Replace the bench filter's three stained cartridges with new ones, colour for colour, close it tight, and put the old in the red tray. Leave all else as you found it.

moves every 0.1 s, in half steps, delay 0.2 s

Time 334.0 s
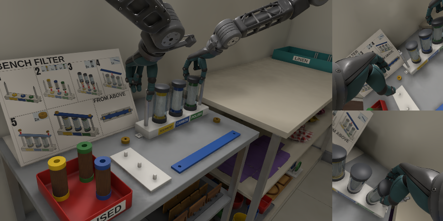C525 R535579491500600499434501575050t515513624i524578625m506578625r490542557e631490497 L489566415500600500557500418054t515488624i524419625m506419625r490460566e464470328

R500500500501582502500t504537490i498483496m500484495
R500500500501574502500t505540489i498481496m500482495e450528437
R501500502500568500500e449522452
R501500502502564499500t507538490
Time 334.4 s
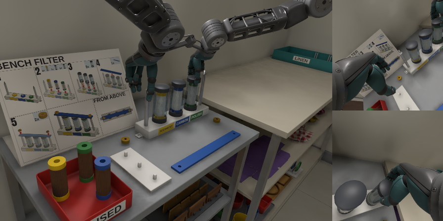C525 R536579491499600500493500600049t513513624i524577625m506578625r490543556e623499478 L489566415500600500557500418054t515488624i524419625m506419625r490460566e464470328

R501500502502558499500t509535491i497484497m499484495
R502500499500550500500t511530493i497487497m499486496
R502500499500536500500t512526495i497490498m499488497
Rt514523497i497491499m499489498
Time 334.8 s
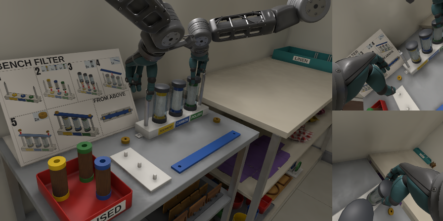C525 R535579491499600500537500593048t510514624i525576625m507578625r490543556e613503468 L489566415500600500557500418054t515488624i524419625m506419625r490460566e464470328

Rt517520497i497492499m499490498
Rt518519498i497493499
Rt517518498
Rt513514499i497494499m499492498
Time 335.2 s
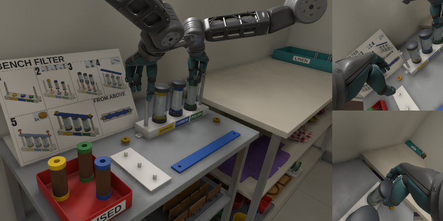C525 R535579491499600500550500587049t507514624i525577626m507579626r490543556e610503465 L489566415500600500557500418054t515488624i524419625m506419625r490460566e464470328

Rt504505500i499498500m500497500
Rt499499500i500501500m500501500
Rt499497500i500503500m500504500
R500500500t500496500i500505500m500506500
Rt504497500i499505500m499504500r500498504
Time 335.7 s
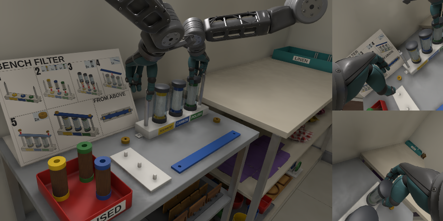C525 R536579491500600500550500587052t507512624i526578626m507580626r490543556e610503465 L489566415500600500557500418054t515488624i524419625m506419625r490460566e464470328

R498496501500502500500t506495501i499507500m499504500r500499505
R498474501t506495501i499507500m499505500r500500506e505500507
R500448500t504496500m500506499r500499506
R503434501i499502500m500503500
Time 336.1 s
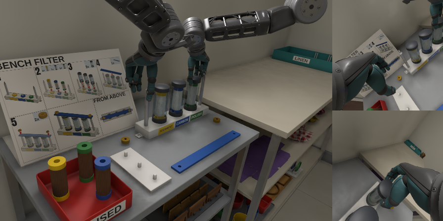C525 R536578491500600500551500586064t512507624i525586626m507585626r490542560e610503465 L489566415500600500557500418054t515488624i524419625m506419625r490460566e464470328

R501436497m500501500r500499503
R498458501
hold
hold
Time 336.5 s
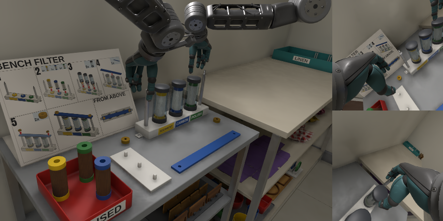C525 R536566491499600500551500586070t514504624i524589626m506590626r490540565e613503465 L489566415500600500557500418054t515488624i524419625m506419625r490460566e464470328

hold
Lt500501500i500499500m500501500
Lt500506501i498493501m499510497
Lt500514501i495484501m499529479
Lt500520499i494481499m500534460
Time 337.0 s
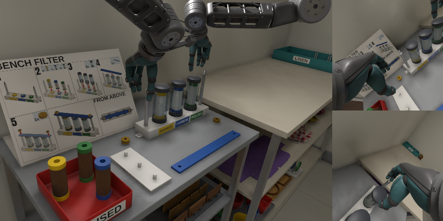C525 R536565492500600500551500586070t514504624i524589626m506590626r490540566e613503465 L489566415500600500557500418054t515489624i524418625m506420625r490460566e464470328

Lt500517498i494485497m500523458
Lm501508476
Lm501502491
Lm500500495
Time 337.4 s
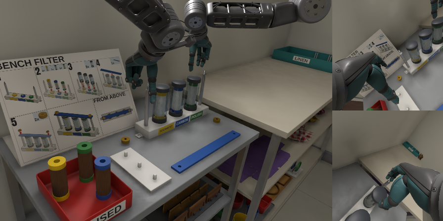C525 R536565492500600500551500586070t514504624i524589626m506590626r490540566e613503465 L489566415500600500557500418069t515510624i516396624m506456581r490460566e464470328

hold
hold
hold
hold
Ri500501500m500498499
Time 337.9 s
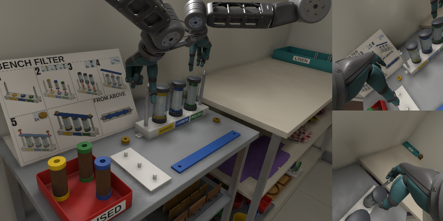C525 R536565492500600500551500586070t514504624i524589626m506590626r490540566e613503465 L489566415500600500557500418071t515512623i515395624m506456574r490460566e464470328

Rt501496500i498506500m499484495
Rt501490500i495512499m498463478
Rt500486499i493513498m499460461
Rt500488499i494510498m502474459
Rm501491473
Rm501499490
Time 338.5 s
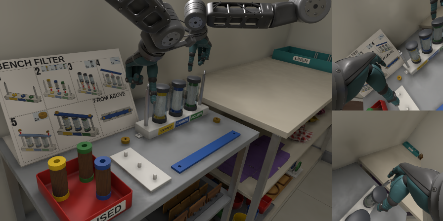C525 R536565492500600500551500586067t515494624i519601625m505552602r490540566e613503465 L489566415500600500557500418071t515512623i515395624m506456574r490460566e464470328

Rm500500496
hold
Rm500500499
hold
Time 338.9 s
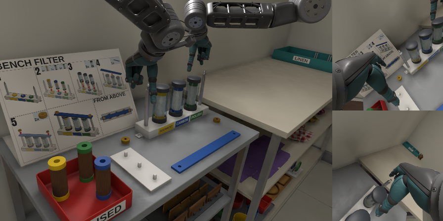C525 R536565492500600500551500586072t515488623i515606624m506544575r490540566e613503465 L489566415500600500557500418071t515512623i515395624m506456574r490460566e464470328

Rt500502501i500499501 Lt500498501i500502501
R512500492500494500500t500516501i500488502 L507510495500498500500t500485501i499517499
R526500478500486500500t500516500i500488501 L516524492500496500500
R549500464499474498500t500512500i499490500e563478511 L534548484500494500500i500513494
R564500452499466498500i500495497e581468520 L549572476500492500500i501512483
R574502444500460500500i500491488e592460525 L560588472500490500500
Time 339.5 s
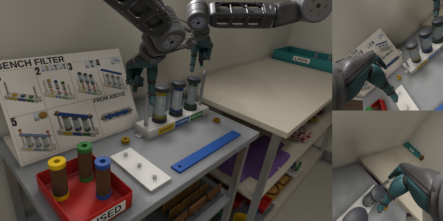C525 R538565490500600500547500588056t515498624i515595627m506544574r490540566e616502465 L490568415500600500558500419053t515502624i515410624m506456574r490460566e465471328

R577502441500458500500t500499497i501488482e590456525 L564592471498490501500t500500497i500502493
R573506442500458500500t501506493e578454529 L561590470498490501500t500494493i500500498
R570512445500460500500t501511485e566454532 L561590470500490500500t501489484
R563524450500460500500t501513489i500498500 L561590470500490500500t502487491i501504499
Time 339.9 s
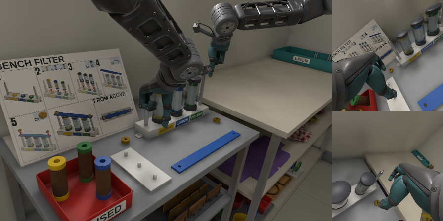C525 R551565479500600500523500597043t515504624i515581614m506544574r490540566e633494469 L501584409500600500563500423042t515496624i516422608m506456574r490460566e477481330

R555536457500460500500t500514500i502488497m500500498r500500498 L563590469500490500500t501486501i502512496m500500498r500500498
R545550465499458498500t499499499i500501500m500499500r500500501 L555578474500492500500t499502501i500499500m501500500r500501500
R539560471497458499500t499499497i500500499m500499500r500500501 L539558480500494500500t499502495i500498500m500500501r500500501
R531570479498460501500t500495493i499506501m500500501 L520534491t500505492i499493502r500500501
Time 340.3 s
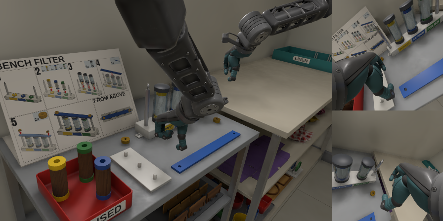C525 R564570469500600501494499600025t516519613i517574607m506544574r490540565e644486475 L513603403500600500569500427024t517481614i517427607m506456573r490460566e491490336

R526580482500460500500t500498495
R521588482500458500500e481514517 L500502500t500501497
R519590483500458500500e476518515
R520590484500460500500e472520510
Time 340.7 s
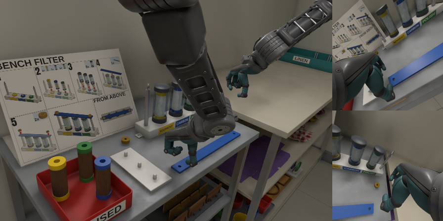C525 R571583464500600501466499594028t516516608i516577607m506543574r490540566e645485480 L519611401500600501571501429029t516484608i516423608m506456574r490460566e498494340

R520590484497460499500
R519580487497464499500
R516564490500470500500
R510540492500480500500
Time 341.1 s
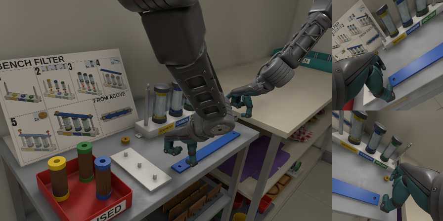C525 R575602460500600501440500580029t516516607i516577607m506543574r490540566e639489482 L519611401500600500570500429029t516484607i516422608m506456574r490460566e498493340

R503518497
R500504500
hold
hold
